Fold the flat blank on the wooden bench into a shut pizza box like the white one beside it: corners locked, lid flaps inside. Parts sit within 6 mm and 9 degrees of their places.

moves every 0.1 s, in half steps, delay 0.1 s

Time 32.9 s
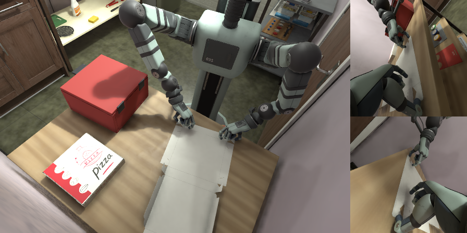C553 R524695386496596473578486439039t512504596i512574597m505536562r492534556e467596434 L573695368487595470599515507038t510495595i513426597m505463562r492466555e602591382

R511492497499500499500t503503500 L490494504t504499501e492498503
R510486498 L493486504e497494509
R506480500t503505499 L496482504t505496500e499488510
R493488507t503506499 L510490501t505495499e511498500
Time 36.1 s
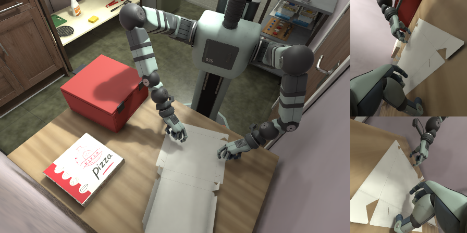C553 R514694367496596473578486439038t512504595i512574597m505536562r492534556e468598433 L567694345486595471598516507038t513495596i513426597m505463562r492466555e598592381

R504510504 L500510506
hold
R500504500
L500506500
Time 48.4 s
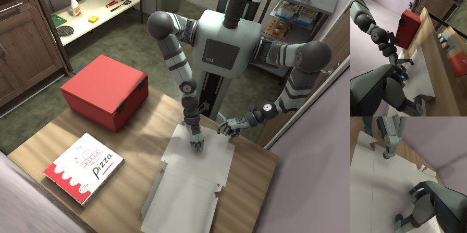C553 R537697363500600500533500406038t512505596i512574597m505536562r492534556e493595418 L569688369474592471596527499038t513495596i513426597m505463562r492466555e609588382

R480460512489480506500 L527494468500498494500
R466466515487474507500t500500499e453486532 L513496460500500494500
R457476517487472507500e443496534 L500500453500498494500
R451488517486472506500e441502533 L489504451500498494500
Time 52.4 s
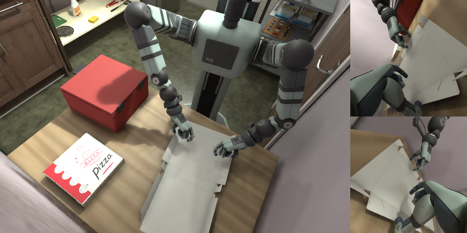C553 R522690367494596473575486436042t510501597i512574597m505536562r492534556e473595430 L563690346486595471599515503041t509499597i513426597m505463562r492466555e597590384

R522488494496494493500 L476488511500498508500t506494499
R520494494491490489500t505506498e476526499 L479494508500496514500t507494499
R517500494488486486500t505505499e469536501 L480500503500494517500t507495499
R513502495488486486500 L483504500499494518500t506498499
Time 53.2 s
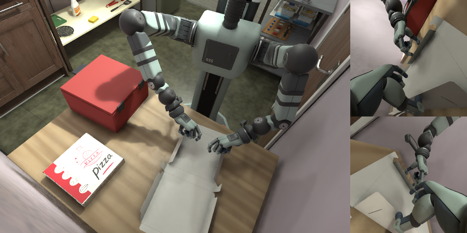C553 R530688365514592463581468451036t515506595i512574597m505536562r492534556e468602430 L555687348471590467594534508036t516494595i513426597m505463562r492466555e600591382

R513508501491486486500t499499501 L487508507496494516500t499500501
R511510503491486486500 L492510506496494516500t499500501
R511512503491486486500 L492510506496496516500
R510504501493488490500t499499500 L494504503496496513500t499501500
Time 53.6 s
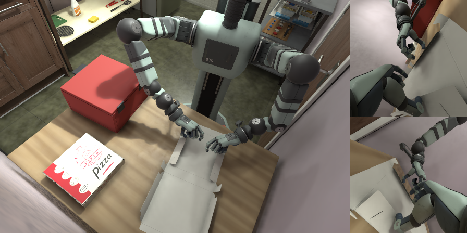C553 R533689365525588459582458461037t514506596i512574597m505536562r492534556e465609429 L552689349463586464590543511037t515495596i513426597m505463562r492466555e604597377

R500474500501502501500 L500474500501502499500
R493446499509514514500 L506446500504506484500t499501500
R494452503507514513500 L507454501502504486500
L506480503501502493500
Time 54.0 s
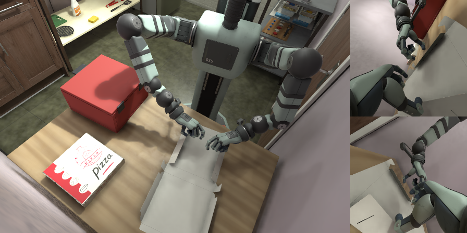C553 R533683364523589460582460459038t513505596i512574597m505536562r492534556e465606430 L552683349464586465590542510038t513495596i513426597m505463562r492466555e603593380

hold
hold
hold
hold
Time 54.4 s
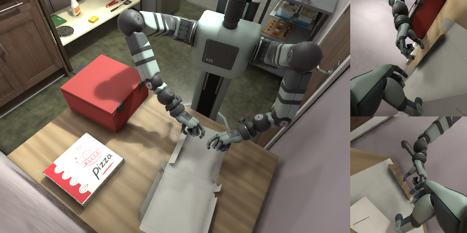C553 R532683364522589460582461457038t513505596i512574597m505536562r492534556e466603431 L553682348465587466591540510038t513496596i513426597m505463562r492466555e602590382

hold
R500498503 L502496504
L502498504
hold
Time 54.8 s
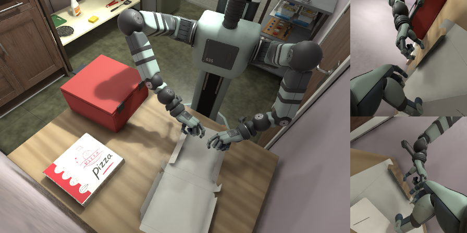C553 R532682364522589460582461457038t513505596i512574597m505536562r492534556e466602431 L553682349465587466591540510038t513496596i513426597m505463562r492466555e603590382

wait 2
Li500499501m500500501
Lt500503504i500495505m499499510r500501504
Lt501508507i502490507m498491527r500500521
Lt502512507i504490507m498467539r498478542
Lt500511503i504494503m499450531r497454542
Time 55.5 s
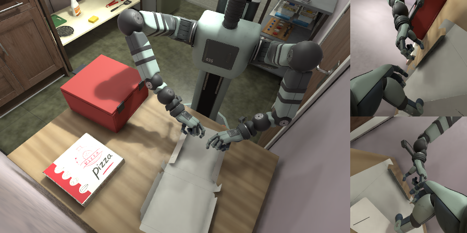C553 R532682364522589460582461457038t513505596i512574597m505536562r492534556e466602431 L553682349465587466591540510045t513499600i513420602m505463575r492468563e603590382

Lm500457514r497446523
Lt498503499i501498499m500480501r500464504
Lm500492500r501484498
Lm500496500r501494499
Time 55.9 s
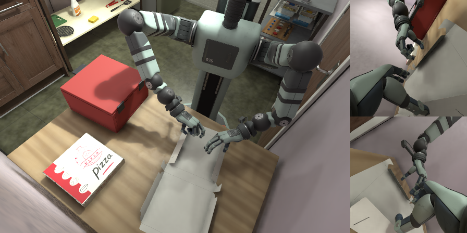C553 R532682364522589460582461457038t513505596i512574597m505536562r492534556e466602431 L553682349465587466591540510080t513510603i517416606m503414605r489416603e603590382

Lm500497500
hold
Lt500498501i501498500
R507498507503508497500 L506498506507504496500t500491502i501502500m500504500r500504500
R519498515510520493500 L514496508517512485500i500504500m500505500r500505500
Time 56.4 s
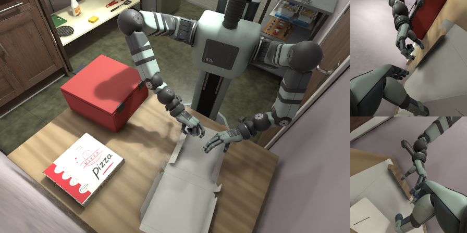C553 R532682364522589460581461457038t513505596i512574597m505536562r492534556e466602431 L553682349465588466591540510080t512510603i518414605m503410605r490410602e603590382

R526496522515526490500 L520492511524518481500i500505500m500505500
R527498523517528488500 L523492514526520478500i500504500m500505500r500504500
R529498522517530488500 L523494514526520478500i500502500m500505500r500504500
R527500521515530490500 L522498512526518478500t500496500i500502500m500501500r500504500
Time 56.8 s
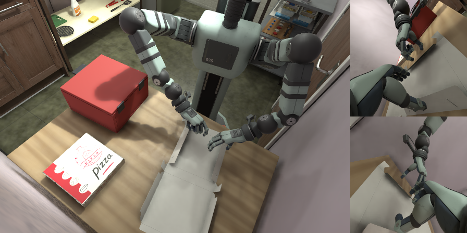C553 R538682369521592466568461438038t513505596i512574597m505536562r492534556e468601431 L557681352476596486597525503070t512502605i518420605m503417605r490416602e601586386

R527500521514528488500 L521498509525518480500t501488501i500506501m500503501
R526502522515528487500 L522498512525518480500t500501500i500501500m500501500
R526504522517530488500 L520498514526520478500i500498500m500502500
R526506522517530488500 L520500514526520478500t500506499
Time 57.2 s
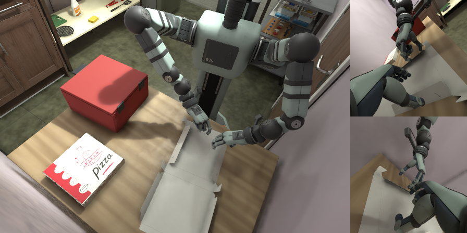C553 R543683373523594473549465420038t513505596i512574597m505536562r492534556e473598428 L562681355491599507599510493063t513497605i518423606m503420605r490419602e600586386

R526508519517528488500 L522502512525518480500
R526510519517530488500e546488478 L522502512525518480500
R523514519515530487500e550492476 L520504514525520480500
R520520516515530487500e557494474 L520508514525520480500
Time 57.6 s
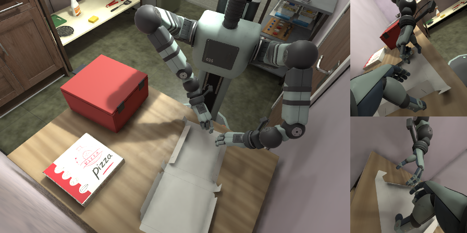C553 R549685377525595479527473408038t513505596i512574597m505536562r492534556e482594424 L567681358509596526598497479068t513501605i518420606m503420605r490419602e599590383

R516524512515528490500e556498476 L514514511525518480500
R512526508515530490500 L512520508526518478500
R504528504512522490500 L507528507519514483500
R501526501506510494500 L502536504
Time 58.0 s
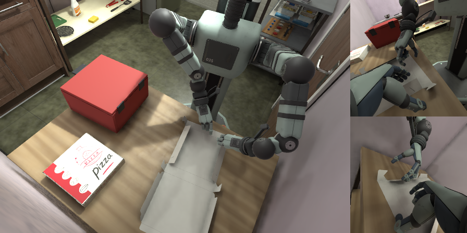C553 R552691379529595484506482402038t513505596i512574597m505536562r492534556e495593419 L571685360528587541593487465068t513501605i518420606m503420605r490419602e601599377

R497522503 L499534504501502499500
R497516503 L499526504
R499510501 L499514504
L500508503r499500500
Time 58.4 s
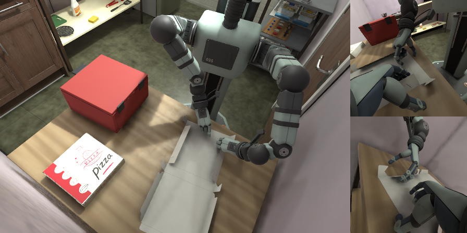C553 R552695379530594485503483401038t513505596i512574597m505536562r492534556e496597416 L571691360530586542592487463068t513501605i518420606m503420605r491420602e600605374

hold
Lr498499500
hold
R498502496t499499501 L502506504r497499500
R496504490 L502508504
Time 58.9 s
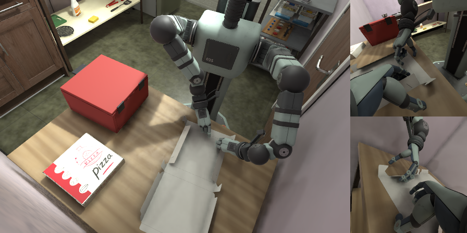C553 R552695379530594485503484401038t513505595i512574597m505536562r492534556e496598416 L571691360529586542592487463068t513501605i518420606m503420605r492420602e600606374

R493504485 Lr496499501
R491504483
R494500486t497500501 Lr496498501
R496496490 Lr495498501
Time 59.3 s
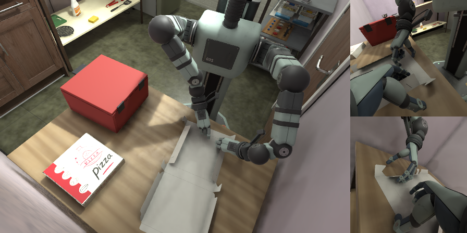C553 R551695377530594486503484401039t515503596i512574597m505536562r492534556e494598416 L571691360528586542592488463068t513501605i518420606m503420605r491421602e600606374

R497490492t495502500
R496482493t495504499 Lr495498501
R500486503t495504499 Lr495498501
R506498520t496505499
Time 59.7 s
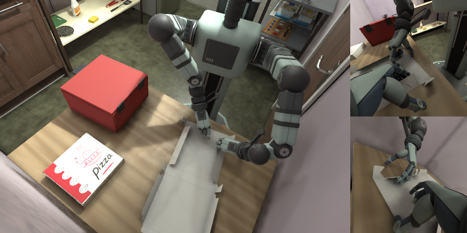C553 R550694376530594486503484401041t514502597i512574597m505536562r492534556e493597417 L571691360528586542592488463068t513501605i518420606m503420605r490421602e600606374

R508508521 Lr495497501
R505514513t501500500
R498512496t502499500
R491504483 Lr494496501
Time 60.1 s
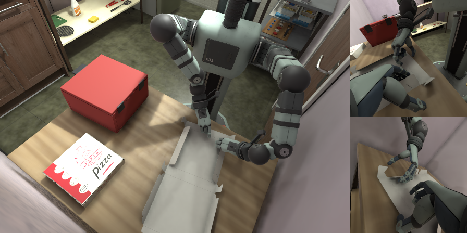C553 R551695379530594485503483401037t510506596i512574597m505536562r492534556e495597416 L571691360528586542592488463068t513501605i518420606m503420605r490421602e600606374

R491494480t501499500
R493482485
R494474486
R493474485 Lr494495500
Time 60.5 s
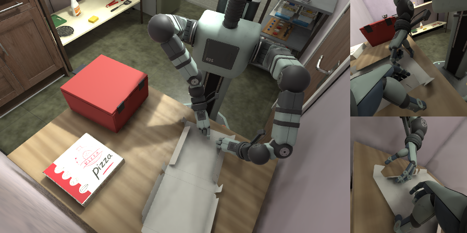C553 R550694376530594485503484401040t513503596i512574597m505536562r492534556e493597417 L571691360528587542592488463068t513501605i518420606m503420605r490421603e600606374

R491476480
R491480475t498503499
R489484473t497504499 Lr495495499
R488490472t497505499
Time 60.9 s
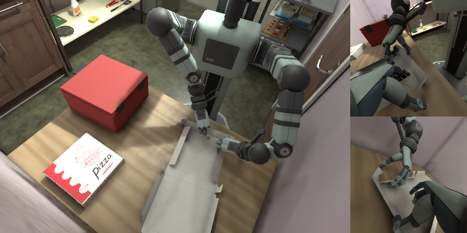C553 R549689373530594486503484401041t515501596i512574597m505536562r492534556e492594420 L571691360528587541592488463068t513501605i518420606m503420605r489421603e600606374

R491496478t496505499
Rt497504500
Lr495494500
Rt497502501
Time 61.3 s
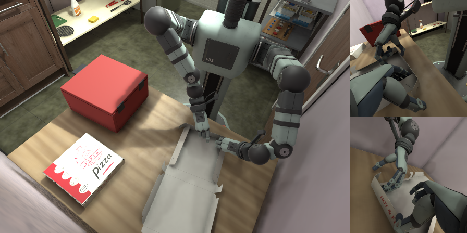C553 R547688368530594485503484401037t513505595i512574597m505536562r492534556e490593421 L571691360528586542592488463068t513501605i518420606m503420605r489420602e600606374

Lm500501500
L500510503i500509501m500511500r497497500
Rt498501500 Li501513501m499509501
Li502513501m499512499
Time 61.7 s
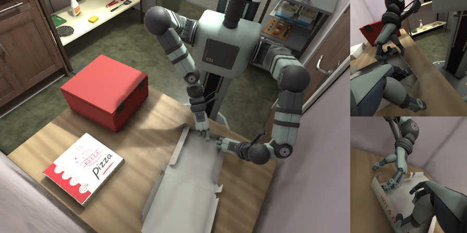C553 R547687369530594485503484401037t512505596i512574597m505536562r492534556e490593421 L571691360528586542592488463063t513501605i518425606m503426606r490420602e600606374

Li502513499m500512498
Rt498501501 Li502513499m500512498
Li501513498m500510498r498497500
Li500513497m500509498
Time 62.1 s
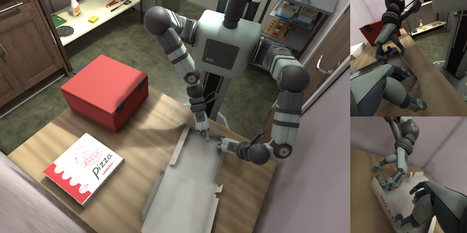C553 R547687368530594485503484401038t513505596i512574597m505536562r492534556e490593421 L571691360528586542592488463050t513501605i520437606m503439604r490421601e600606374

Li498512497m501509498
Li497512496m501509498
Li496512496m501508498
Li497511495m501509497r498498501
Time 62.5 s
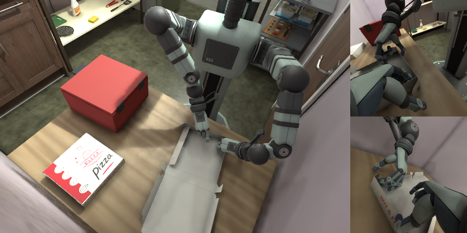C553 R547687368530594485503484401038t513505596i512574597m505536562r492534556e490593421 L571691360528586542592488463039t513501605i519450603m504450602r491422601e600606374

Li498511496m500509497
Lm500509496
Lr498496500
hold
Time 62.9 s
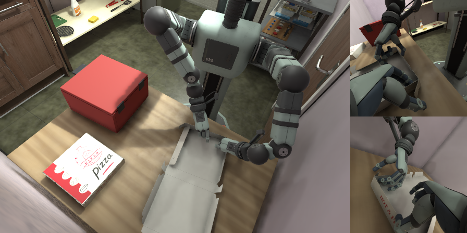C553 R547687368530594485503484401038t513505596i512574597m505536562r492534556e490593421 L570691360528586542592488463033t513501605i516456601m504455601r491423601e600606374

Li501505498
Rt497501500 Lt502488500m500505497
Lt503475500
Lt502476500i500504498r498496501
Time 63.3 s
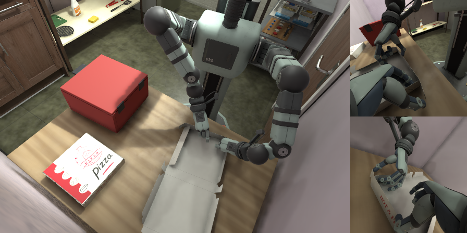C553 R547687368530594485503484401038t513504596i512574597m505536562r492534556e490593421 L570691360528586542592488463025t514495605i517458601m503456601r491423601e600606374

R500502500 Lt503471494i500505497r498498501
Lt504472490m501503498r498499501
Lt504475490i500504498m501503499r498500501
Lt503474485i500505497
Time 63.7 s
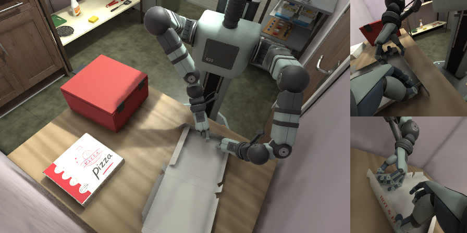C553 R547687368530594485503484401038t512504596i512574597m505536562r492534556e490593421 L571691360528586542592488463000t517469602i517461599m504457600r491422601e600606374

Lt502474484
Li500508496
Lr498499500
Lt502478486
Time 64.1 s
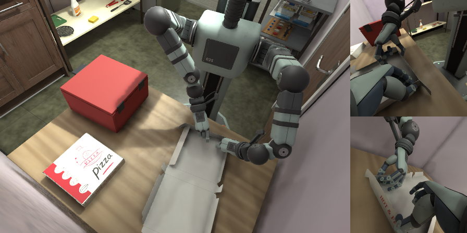C553 R547687368530594485503484401038t512504596i512574597m505536562r492534556e490593421 L571691360529586542592487463000t517465601i518458600m504455601r491422601e600606374

Lr498498500
hold
Lt499506500i501493501m500493500r500500501
Lt497521503i500494500m501494499r500501500
Lt496525505i499494500m501494499r500501500
Lt496526503i499492501m501492500r499501500
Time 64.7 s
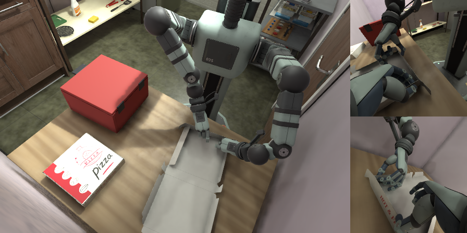C553 R547687368530594485503484401038t512504596i512574597m505536562r492534556e490593421 L571691360529586542592487463006t516471602i519454601m504451601r491421601e600606374

Lt497521501i501491502m500491502
Lt497519498i501490502m500491502
Lt498514498i502490501m500490501
Li501491501m500491501
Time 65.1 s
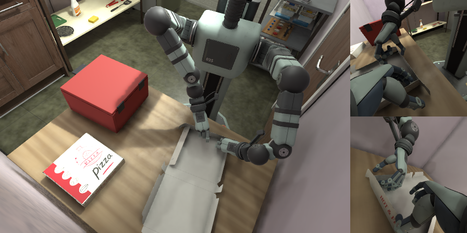C553 R547687368530594485503484401038t512504596i512574597m505536562r492534556e490593421 L571691360529586542592487463046t511501605i519444602m505441602r492422600e600606374

Rt498501499 Li501491500m500491500
Lt500501500i501491500m500492500
Li501493499
Rt498501500
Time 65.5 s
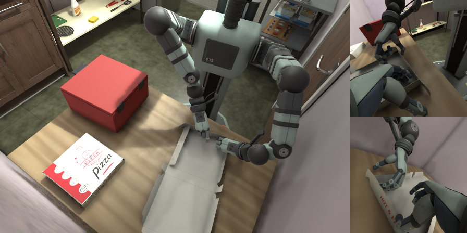C553 R547687368530594485503484401038t513505595i512574597m505536562r492534556e490593421 L571691360529586542592487463065t510509603i520432603m505430602r492422600e600606374

hold
hold
R500500503t498501501
R502500504
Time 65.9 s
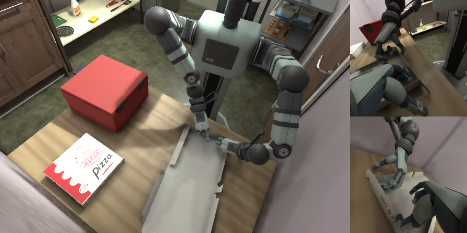C553 R547687368530594485503484401038t513505595i512574597m505536562r492534556e490593421 L571691360529586542592487463068t510509603i521428602m505427602r492422600e600606374

R502502507
R502500507
R502500504
hold
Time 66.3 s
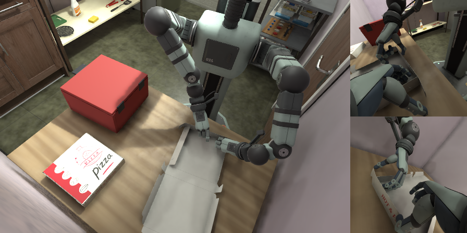C553 R547688369530594485503483401038t511505596i512574597m505536562r492534556e491593421 L571691360529586542592487463068t510509603i521428602m505427602r492422600e600606374

hold
Rt501500500
hold
hold
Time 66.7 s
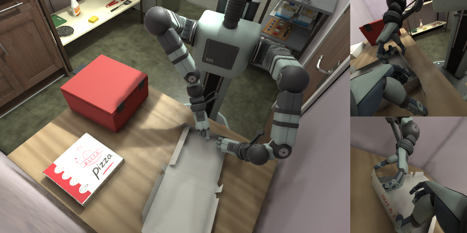C553 R547688369530594485503483401038t511505596i512574597m505536562r492534556e491593421 L571691360529586542592487463068t510509603i521428602m505427602r492422600e600606374

R500500500
hold
hold
L499500507495496482500
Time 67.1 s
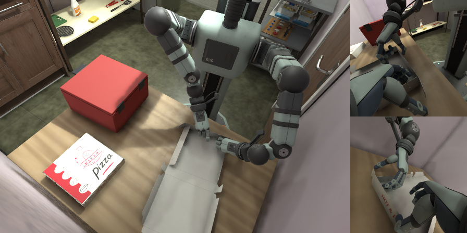C553 R547688369530594485503483401038t512504596i512574597m505536562r492534556e491593421 L571691360529586542592487463068t510509603i521428602m505427602r492422600e600606374

Rt501501499 L496496510489492468500
L492494512489488462500
L492496512491484463500
L497500511495476473500r499500501
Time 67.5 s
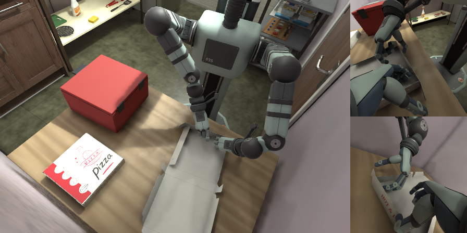C553 R547688369530594485503483401038t513505595i512574597m505536562r492534556e491593421 L569690361543582539590467470068t510509603i521428602m505427602r492422600e592601378

L500502511498468487500
Rt499500501 L503504511500462494500
L505506513501462501500
L507508513502468513500
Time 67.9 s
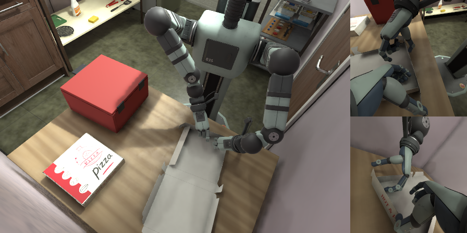C553 R547688369530594485503483401038t513505596i512574597m505536562r492534556e491593421 L568689363538579547591460492068t510509603i521428602m505427602r492423601e589596382

L509510511501474523500
L512512508499482530500
L513514507498490531500
L509512505498496520500
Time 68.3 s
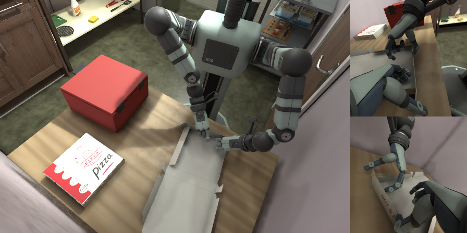C553 R547688369530594485503483401038t513504596i512574597m505536562r492534556e491593421 L569691364514585551597479508068t510509603i521428602m505427602r492424601e597595380

hold
hold
hold
Lt502486501
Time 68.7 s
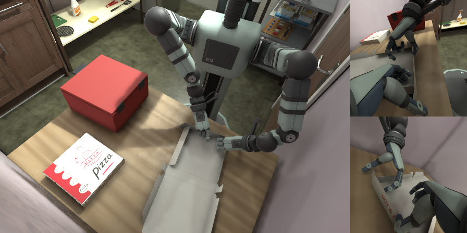C553 R548688369530594485503483401038t513504596i512574597m505536562r492534556e491593421 L570691365508586550599485509068t510509603i521428602m505427602r492424601e601595379

Lt502483502
Lt502484501
Lt501489500
hold
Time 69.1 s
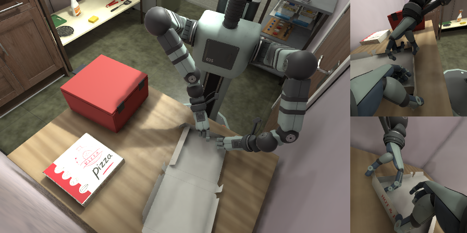C553 R548688369530594485503483401038t513504596i512574597m505536562r492534556e491593421 L570691365508586550599485509052t512492605i521428602m505427602r492424601e601595379

Rt499500499
hold
hold
hold
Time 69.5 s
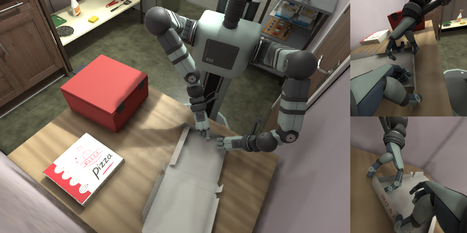C553 R548688369530594485503483401038t512504595i512574597m505536562r492534556e491593421 L570691365508586550599485509047t513487605i521428602m505427602r492424601e601595379

L503506500503514500500
L504506496501526501500
Rt500501501 L504506493501532501500
L504506493501532499500
